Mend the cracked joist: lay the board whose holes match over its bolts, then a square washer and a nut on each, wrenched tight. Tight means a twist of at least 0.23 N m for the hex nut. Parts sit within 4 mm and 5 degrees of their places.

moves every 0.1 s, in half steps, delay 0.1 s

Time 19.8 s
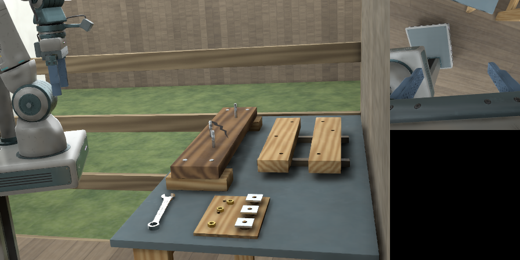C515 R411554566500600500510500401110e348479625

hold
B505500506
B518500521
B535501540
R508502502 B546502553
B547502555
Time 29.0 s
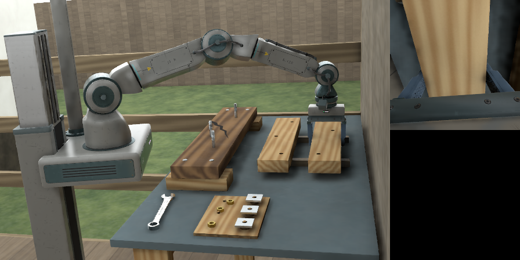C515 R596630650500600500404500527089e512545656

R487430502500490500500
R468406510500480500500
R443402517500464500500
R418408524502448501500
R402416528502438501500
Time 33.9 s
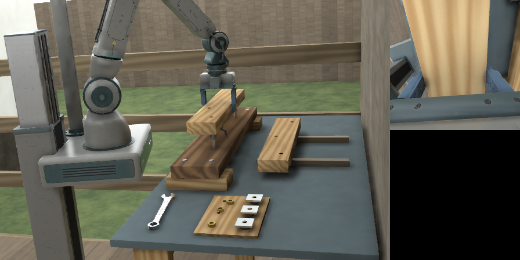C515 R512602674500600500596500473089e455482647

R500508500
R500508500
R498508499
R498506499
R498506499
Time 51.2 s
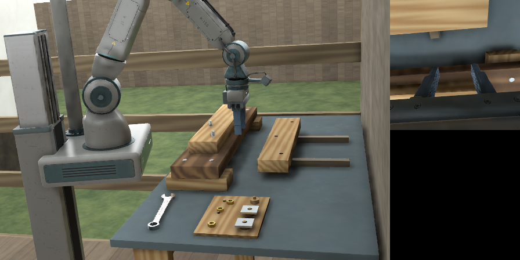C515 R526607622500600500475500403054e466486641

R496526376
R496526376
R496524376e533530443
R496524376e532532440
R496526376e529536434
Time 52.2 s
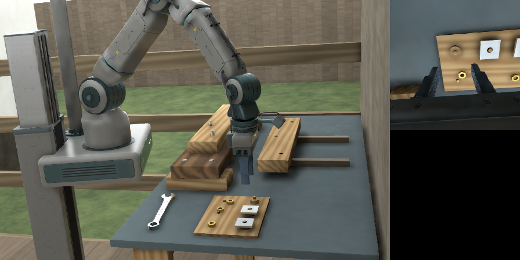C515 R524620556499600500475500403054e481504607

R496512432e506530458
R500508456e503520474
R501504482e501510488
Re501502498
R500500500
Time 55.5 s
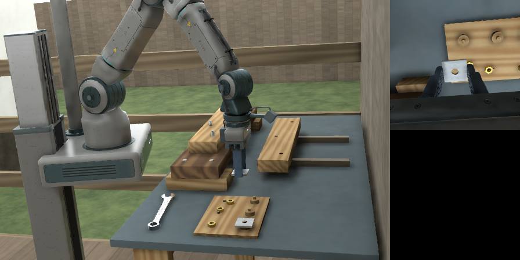C515 R519616568500600500474500403039e477498612

R485458616
R487458617
R487458617500498500500
R487458617
R487464617
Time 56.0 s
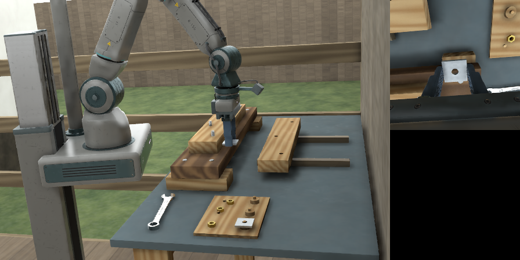C515 R516605599500600499475500403039e463485630

R487472619
R486482621
R486490623
R486498623
R486506621
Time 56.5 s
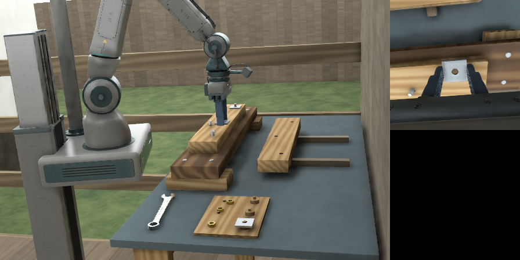C515 R512599632501600500475500403039e450480641

R488508607
R491508591
R494506565
R494504542
R498502520
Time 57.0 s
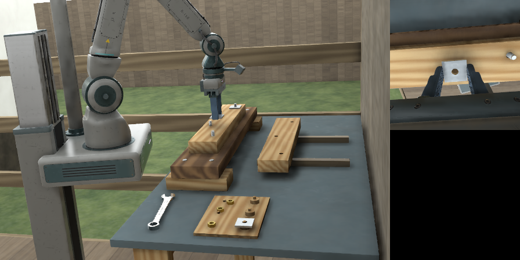C515 R509601656500600500475500403039e448480647

R498500506499500502500
hold
hold
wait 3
R498500499
R494502500
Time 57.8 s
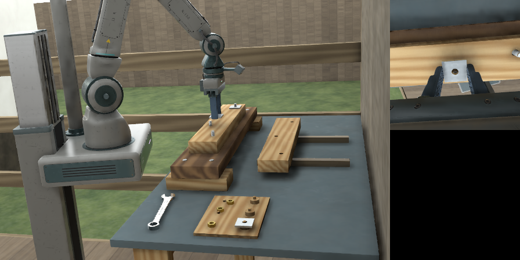C515 R509601657500600500475500403039e449480648

R491504504
R489504503
R489502503
R489502503
R489502503
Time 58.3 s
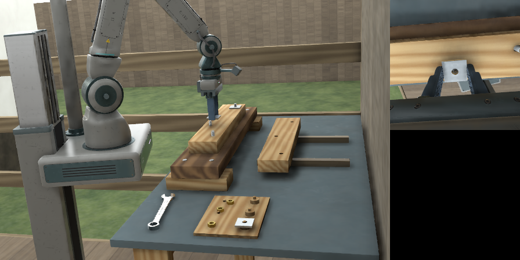C515 R507602658500600500475500403039e448479648

R489502503
R489502503
R491504502
R496508501
R498512499
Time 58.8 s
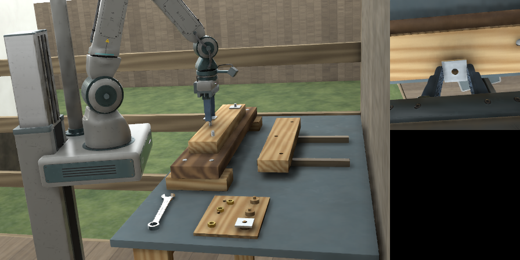C515 R504603659500600500475500403039e446479648

R500512500
R500510500
R500510500
R500512500
R500512500
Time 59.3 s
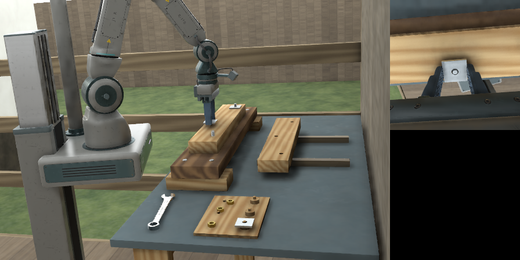C515 R504606659500600500475500403039e449480649

R500512500
R500512500
R498510499
R498508499
hold
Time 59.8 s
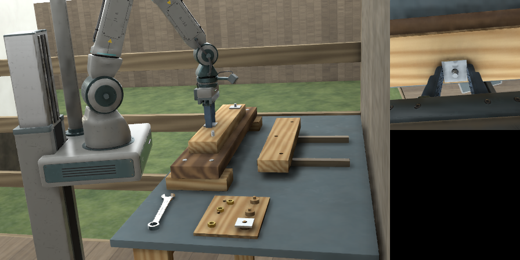C515 R504609659500600500475500403039e451480649

hold
R498506499
R498502499499500502515
hold
hold
R500502500500500500500
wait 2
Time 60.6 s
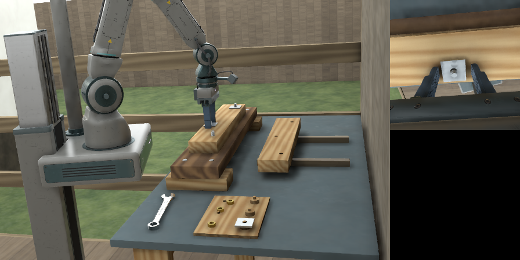C515 R504609658500600500474500403054e451480649

R499486502
R501472498
R502460484
R504460464
R508472436
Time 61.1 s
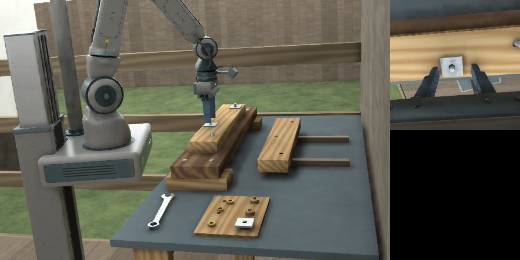C515 R504602656500600500474500403054e447479647

R510488407
R512498387
R514498377
R514500373
R514504373e533510478
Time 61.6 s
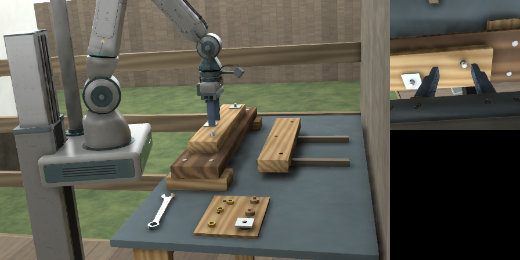C515 R507600629500600500475500403054e446478641

R514510373e544514477
R513518375500500500500
R513526375
R513530375
R513532375
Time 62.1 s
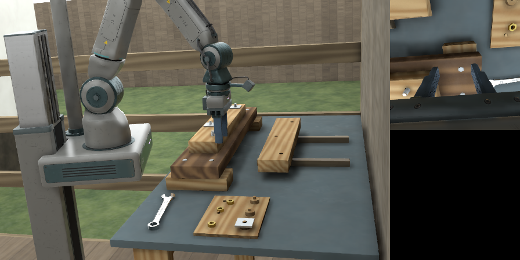C515 R511604595499600501474500403054e458483633

R513532375
R512532377
R512532377
R512534377
R512534377
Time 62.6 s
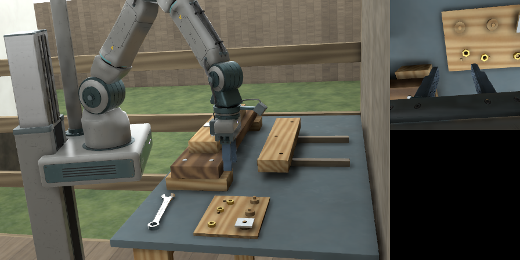C515 R514613562499600500475500403054e473494615

R514532377
R514532379499500498500
R511530391
R508524407
R509516434
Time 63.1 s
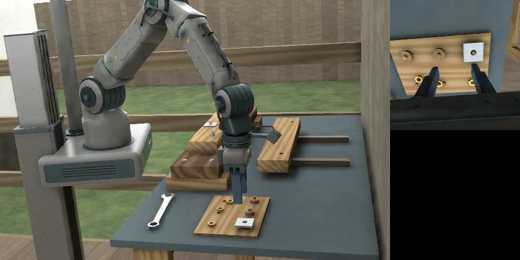C515 R517621531500600500475500403054e480510594

R506512456
R502506478
hold
hold
hold
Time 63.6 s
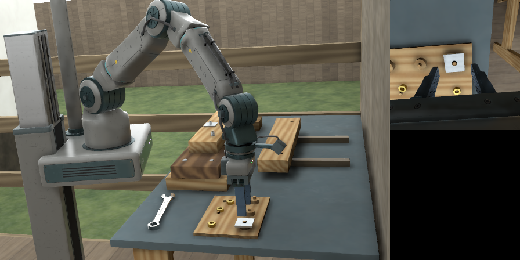C515 R518623523500600500475500403054e481517587

hold
R500508500
R500518500
R500532500
R499538502e514522494
R499534502
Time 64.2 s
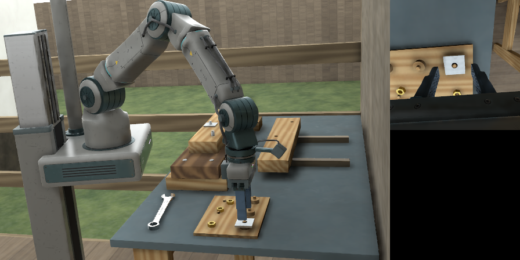C515 R518627523500600500475500403054e482519587

R500524500
R500514500
hold
hold
R500498500500502500460
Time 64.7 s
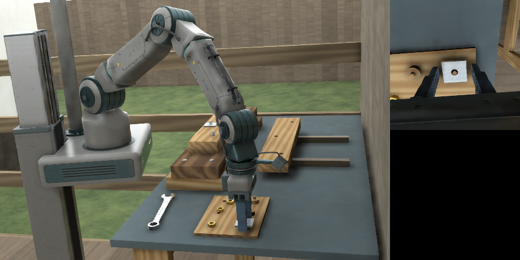C515 R518633523500600500475500403054e484522586

R500498500500502500460
R500500500500500500461
hold
hold
hold
R500486500
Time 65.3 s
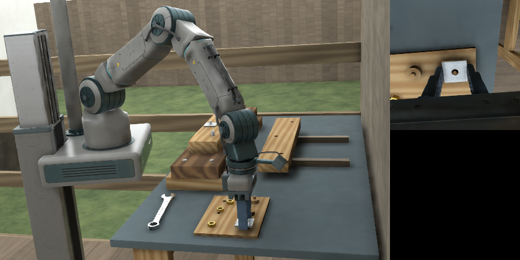C515 R518632523500600500474500403039e484522586

R499470504
R497462518
R498464537
R496464563
R494466588
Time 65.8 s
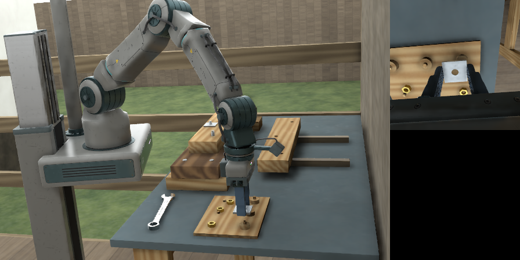C515 R518625528500600500474500403039e482516590

R492466608
R492466616
R491464620
R491464620
R493464619
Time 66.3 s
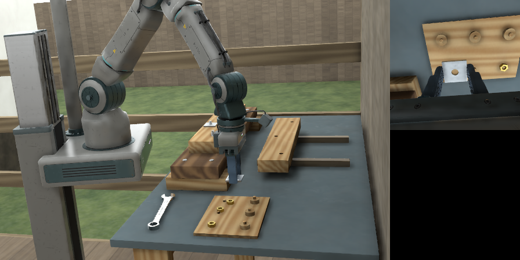C515 R515616558500600499474499403039e477500608

R491464618
R491464618
R491464618501498502500
R491464618
R491466618
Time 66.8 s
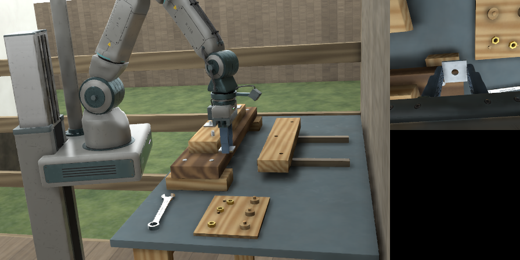C515 R513606589500600500475500403039e465487627

R491470620
R493478619
R494486607
R493494590
R494500565
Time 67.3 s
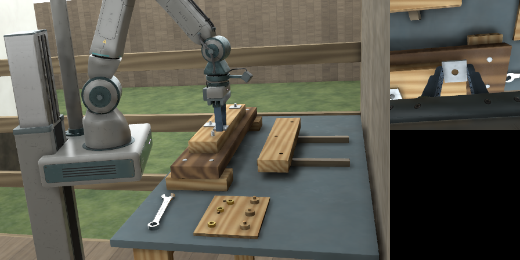C515 R511600619500600500475500403039e452480639

R497502541
R498502520
hold
hold
hold
hold
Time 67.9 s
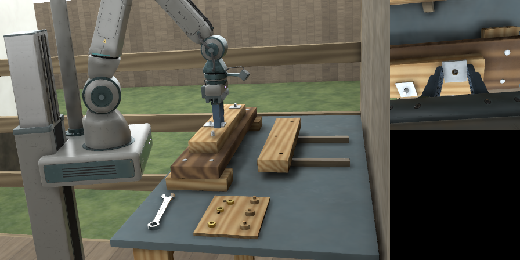C515 R510601627500600500475500403039e450480641

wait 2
R498502499
R494502500
R491504502
R489504503
R489504503
R489504503
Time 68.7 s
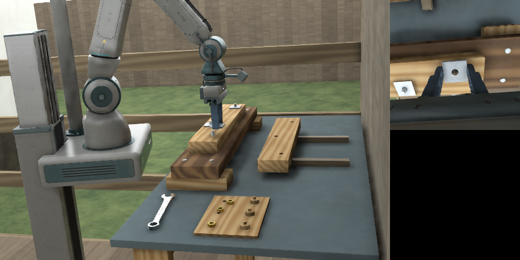C515 R508602628500600500475500403039e449480641

R489504501
R489504501
R489504501
R491506502
R498508501
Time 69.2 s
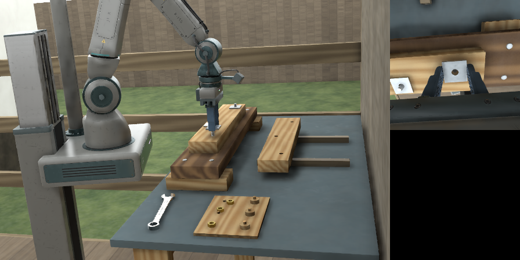C515 R506603628500600500475500403039e448479641

R500510500
R500512500
R498512499
R500512500
R500512500
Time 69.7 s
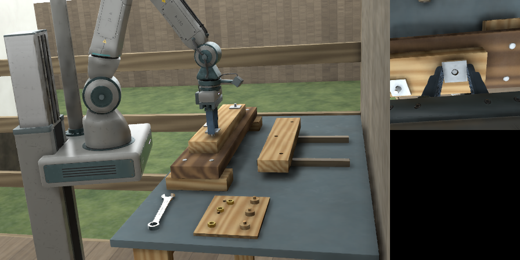C515 R505606628500600500475500403039e450480641

R500512500
R500510500
R500510500
R500510500
R500508500500500500500
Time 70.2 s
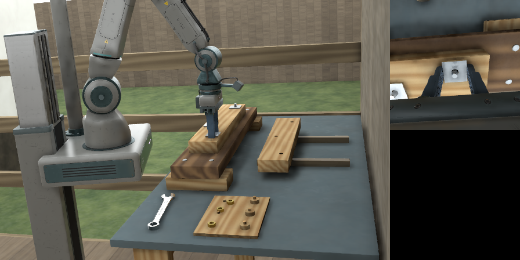C515 R505609628500600500475500403039e453481641

hold
R500500500
hold
hold
hold
hold
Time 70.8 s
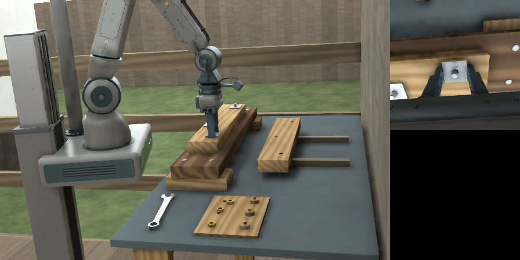C515 R505609628500600500475500403039e453481641

hold
R500500500500500500515
hold
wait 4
R500488500
R499474498
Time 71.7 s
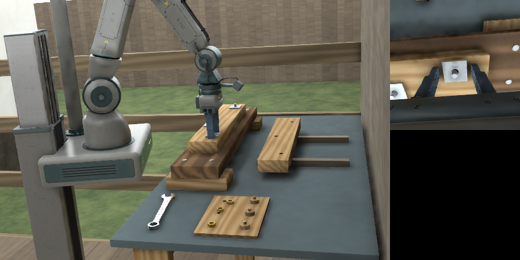C515 R505609628500600500475500403054e453481641

R499460487
R502458471
R507472446500502500500
R509490419500504500500
R511506397500506500500
